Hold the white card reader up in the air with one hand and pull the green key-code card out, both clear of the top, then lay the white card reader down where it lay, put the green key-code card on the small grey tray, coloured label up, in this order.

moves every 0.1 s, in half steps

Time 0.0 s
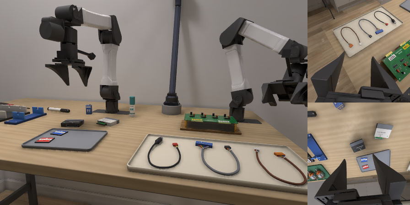C511 R424519436500600501598500479075 L592525388443567451437503578075

hold
R502500502 L498498500498502498500
R504502501500502500500 L492498500493508497500
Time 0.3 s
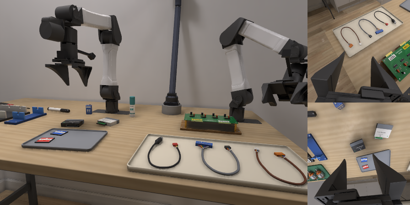C511 R424519436500600501598500479075 L592525388443566451438504578075

R511504504500504500500 L485494499487514497500
R522508506498506502500 L476490501478524494500
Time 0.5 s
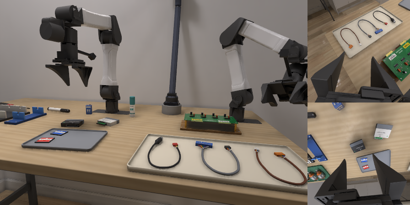C511 R425520437500600501597500478075 L590525388442565451441508580075

R528508508498506502500 L470488502474528493500
R528508508497508503500 L467490501474530491500
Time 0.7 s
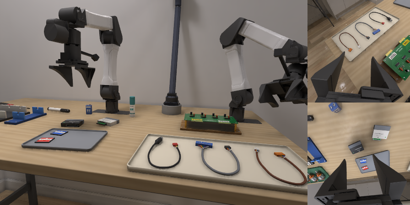C511 R428521438500600501597501476075 L588523388439563451449517584075

R528508508497508503500 L467490501474530491500
R528510508498506502500 L466492503472532492500
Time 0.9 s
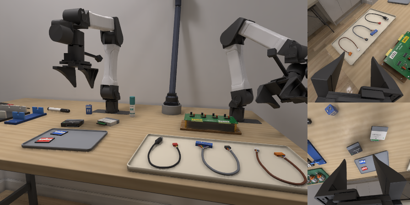C511 R430521438499600500596501473075 L584523388436560452459526587075

R528512508498506500500 L468490503472532492500
R528512508498506500500 L467492501472530492500
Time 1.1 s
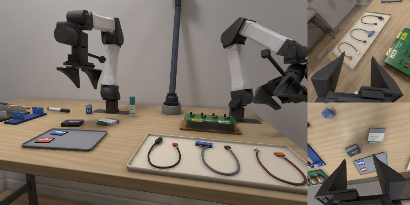C511 R433523439499600500596501471075 L581522389433558454469535588075

R526512509498506502500 L468492503472530492500
R526514509498506502500 L468492505470530492500
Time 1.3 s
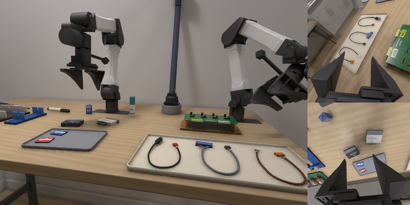C511 R436524440498600500595501469075 L578521389430555455479544587075

R527516511498508502500 L470492504472530494500
R527516511498508502500 L470492502472530494500
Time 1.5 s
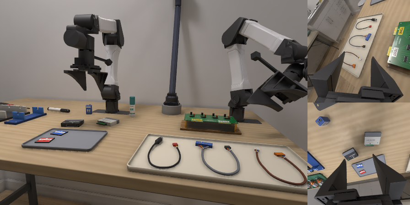C511 R439525441498600499594502467075 L575521390426553458489553584075

R526516509497506503500 L467494501470532492500
R524518507497506503500 L468494503470530492500
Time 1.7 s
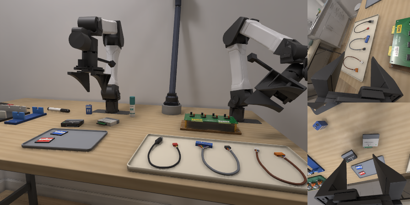C511 R441527442497600499594502465075 L572520390423551461500561579075

R524518507498506502500 L470494502470530492500
R524518507498506502500 L470496502472530492500
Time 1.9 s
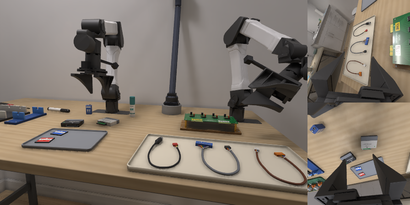C511 R444529443497600498593502463075 L569520391421549464509568572075

R526518509498506500500 L469496501472530492500
R524518509498506500500 L467496501470530494500
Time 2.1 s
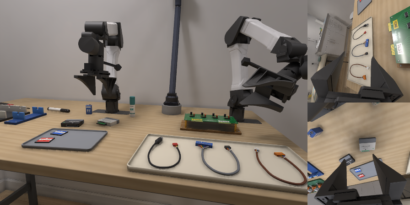C511 R446530443497600498592502461075 L566520391419548468519574564075

R524520507498506502500 L470496502470530494500
R524520505498506502500 L470496502470530492500
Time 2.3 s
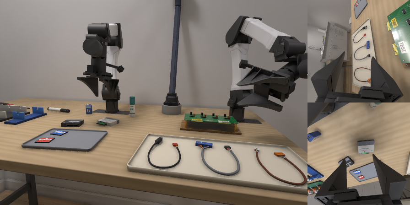C511 R449532444496600498591503460075 L563519392416547472526580554075

R524522505498508502500 L470496502470530492500
R522522506497508503500 L470498502470530492500
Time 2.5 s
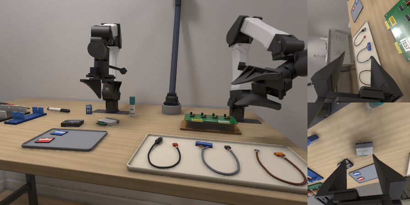C511 R451534445496600498590503457075 L560519393415546476534584543075

R522522506496506501500 L468498503470530492500
R519524504496506501500 L466498501470530492500
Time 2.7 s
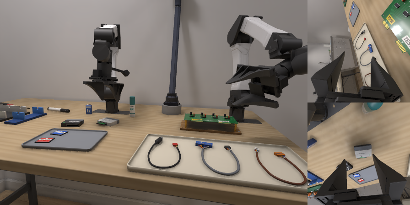C511 R453536445495600497590503455075 L557519393414546480539587531075

R517526504498508502500 L466498501470530492500
R517528504498508502500 L467500501470528492500
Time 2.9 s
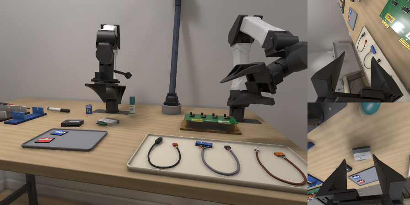C511 R455539446495600496588503453075 L554519394413546485544588518075

R515528503498508502500 L467500499470530492500
R512530499497508503500 L467500499470530492500
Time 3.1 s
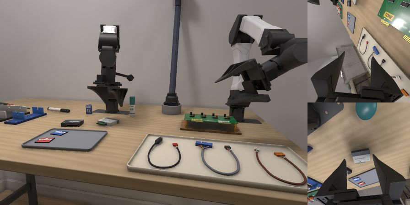C511 R456542446494600496587503451075 L550519395412547489547588504075

R508528498 L467500501470530492500
R505524497498504500500 L470500504470528492500
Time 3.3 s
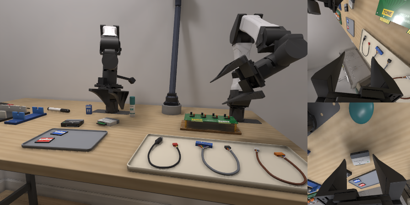C511 R457544446493600495586503449075 L547518395413548493549587490075

R501518496500502500500 L468500503470528492500
R499514496 L467500501470528494500
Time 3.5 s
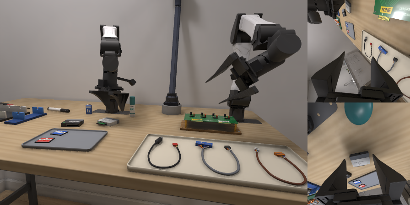C511 R458546446494600495585503448075 L544518396413550497549584477075

R500510498 L471502500472528494500
L475500499476524495500
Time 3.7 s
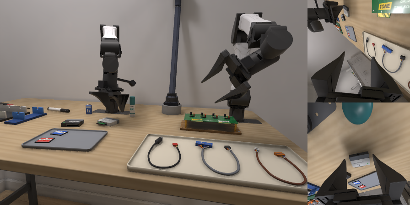C511 R458547445493600495586503448075 L541518396414551501547580464075

L481500498483516496500
R500504500 L487500499489510496500
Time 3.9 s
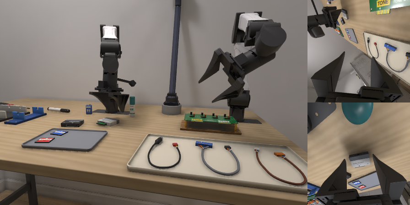C511 R458547445493600495586503448075 L539518396415552503546577456075

hold
hold
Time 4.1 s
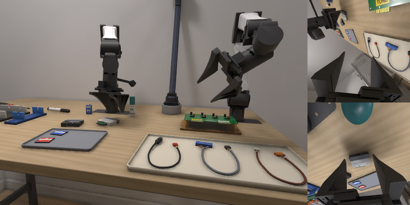C511 R458547445493600495586503448075 L539518396415553503546576454075

hold
R493506497 L496500499493504497500
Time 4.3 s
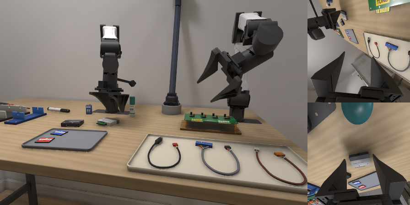C511 R458547445493600495586503448075 L539518396415553503546576454075

R489510494502498502500 L490502500489510496500
R486518491 L482500502483518496500
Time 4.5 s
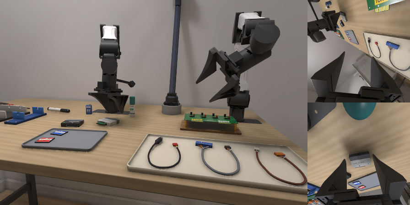C511 R457548445493600496586504449075 L537518397416554505544573449075

R488524490 L476500503476524495500
R490528490 L472500504474526493500
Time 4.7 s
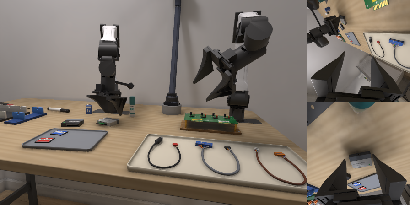C511 R455550444493600496586504449075 L535518397417556507540568439075

R492530492 L470502504474526493500
R494530493 L470502504474528493500
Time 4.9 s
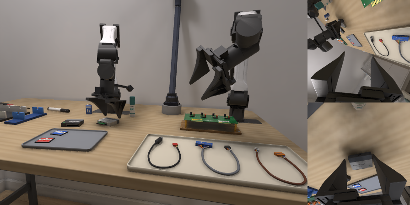C511 R455553443493600496586504449075 L532518398419558510536561429075

R495528495 L472502504472528494500
R497524495 L472502502472528494500
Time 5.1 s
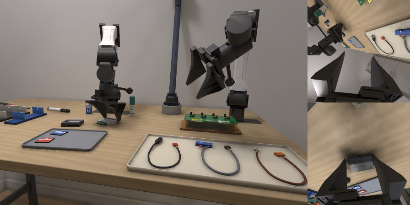C511 R455556442493600496586504449075 L529518398421561512529553421075

R497518497 L472502504474526493500
R498512498 L476502503476524495500
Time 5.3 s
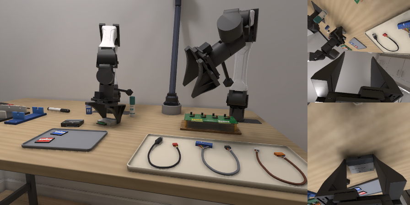C511 R454557442493600496586504449075 L527518399423563513523546414075

L482502502480520494500
L487502499487512495500
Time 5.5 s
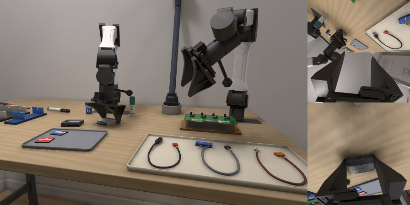C511 R454557442493600496586504449075 L525518399425565514518540410075

L492502500493506497500
R498504500
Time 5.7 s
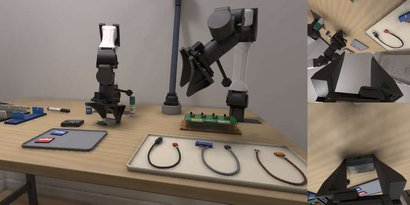C511 R454557442493600496586504449075 L524518399426565514517538409075

L500502498498502498500
hold
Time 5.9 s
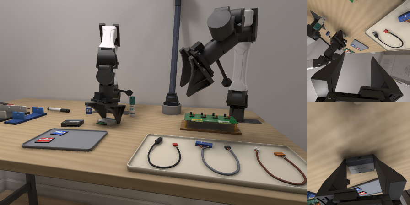C511 R454557442493600496586504449075 L525518399426566514517538409075

hold
R498502500502500500460 L496500501500502500500
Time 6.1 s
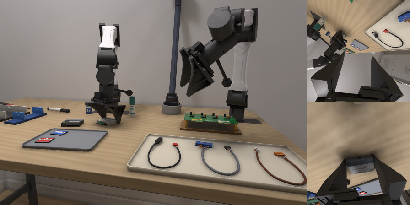C511 R454557442493600496586504449075 L525518399426566514516538409075

R500502500500500500460 L492500500498504500500
R500500500500500500460 L486500501496508499500
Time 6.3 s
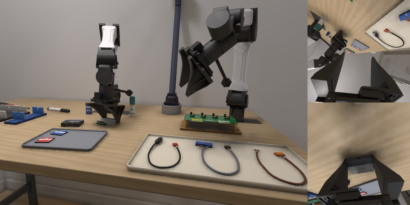C511 R455557442493600496586504449069 L524518399426566515515537408075

R500498500500500500490 L482500504494512499500
R500488498500500500490 L479500505494514499500
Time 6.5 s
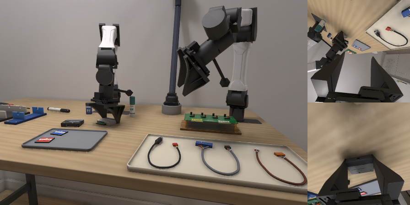C511 R455557442493600496586504449069 L522518400427566516511535407075

R499474496500498500490 L479498505494512499500
R504462491496488499500 L477498505494512499500
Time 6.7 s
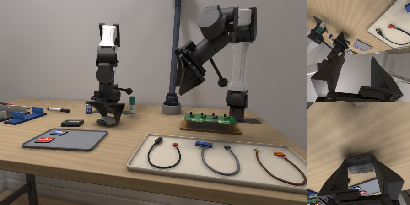C511 R455555442493600497587504451069 L520518400427566518507533406075

R505456487491480498500 L475498506494514499500
R509460484489470494500 L474498504494514499500
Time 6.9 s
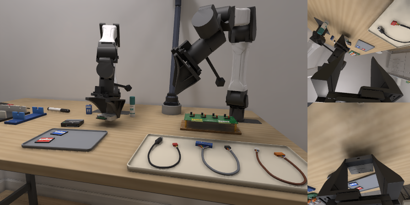C511 R455551441495600493591502458069 L517518401428567520502531405075

R510466481489464494500 L474498502494514499500
R510470479487462495500 L474498502494514499500
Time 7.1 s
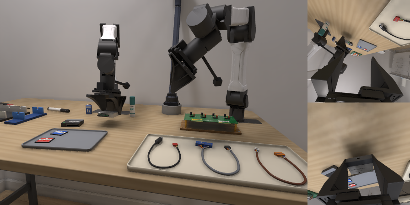C511 R456548439498599489595499470069 L514517401429567522498530404075

R511472477486462493500 L474498504494514499500
R513474475486462493500 L475498506494512499500
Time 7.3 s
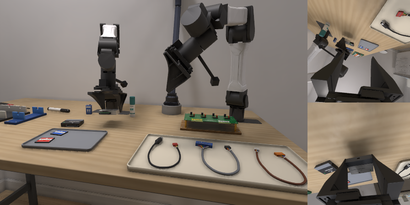C511 R457546437502599485598496482069 L512517401430567524493528404075

R514474472486462493500 L475498506494512499500
R516476470484462493500 L474498504492514500500
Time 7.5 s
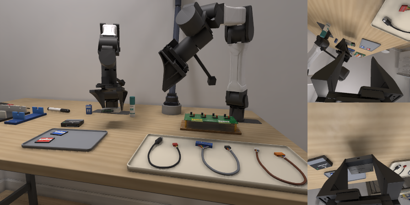C511 R458544435506598483600493495069 L510516402431568526489526404075

R517476468484462493500 L474498502492514500500
R519478467484462493500 L476498503494514499500
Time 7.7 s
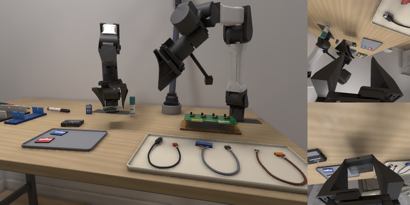C511 R460542433510597479599491509069 L507516402432568527485523404075

R519478465484462491500 L476500503494514499500
R519480465484462491500 L477500505494514499500
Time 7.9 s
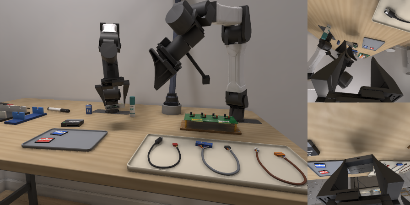C511 R461540430516596477597489522069 L505516403433569529480521404075

R521480463484462493500 L475500506494514499500
R521480463484464493500 L477500505494514499500
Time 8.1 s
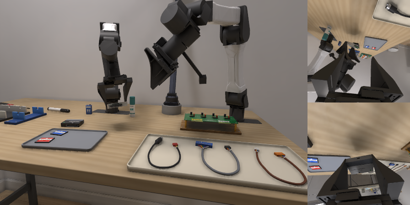C511 R463539427521595475593488534069 L502516403435569531475519405075

R521480463486462493500 L477500505494514501500
R519482465486462493500 L479502505494514501500
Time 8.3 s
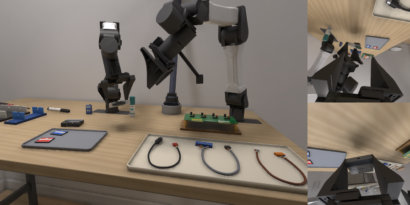C511 R465537424526593475588488546069 L500515404436569532471517406075

R519482463484462491500 L479502505494514499500
R521480467484462491500 L479502505494514499500
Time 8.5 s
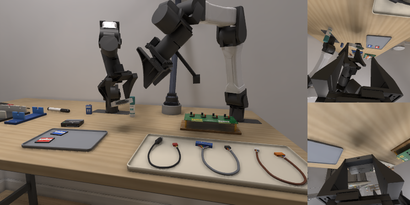C511 R466536422532591475581488558069 L498515404437570534466515407075

R521478467484462491500 L479502505494512499500
R519478465484462493500 L479504507494512499500
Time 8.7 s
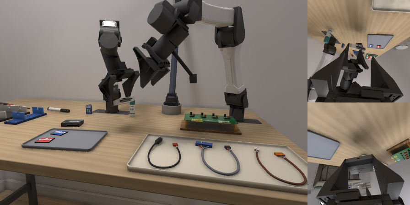C511 R468534419537589475572489568069 L496515405439571535463513408075

R519478467484462493500 L479506507494510499500
R516480472486466493500 L479508507
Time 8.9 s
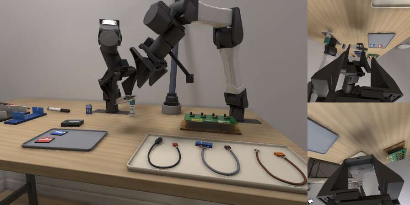C511 R470533417542588476562491578069 L494516406440571536460512409075

R513482477488470492500 L481508506498504500500
R510486481490478494500 L482508504
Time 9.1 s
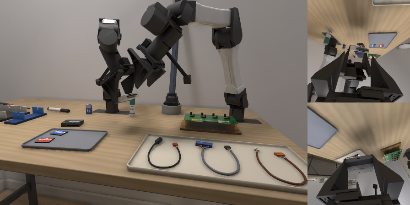C511 R471531415546586478554492584069 L493516407440571536459511410075

R509488486493484495500 L486508501
R506490490495490497500 L490508500
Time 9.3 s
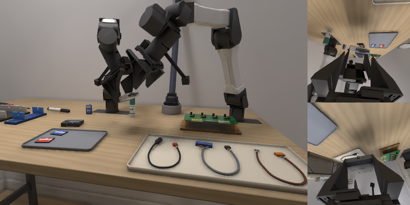C511 R472531414548585479550493586069 L492517407440571536459511410075

R502492491496494499500 L492504500
hold
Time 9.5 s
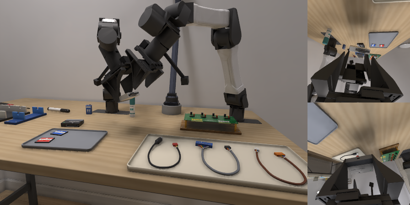C511 R472531414548585479549494587069 L491517407440571536459511410075

R501494494
hold
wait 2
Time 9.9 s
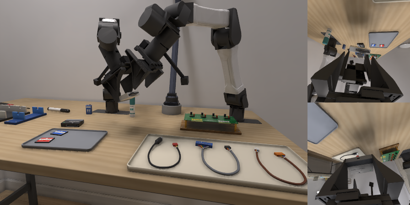C511 R472530414548585479549494587069 L491517407440571536458511410075

L494510499500498498479
L491516498
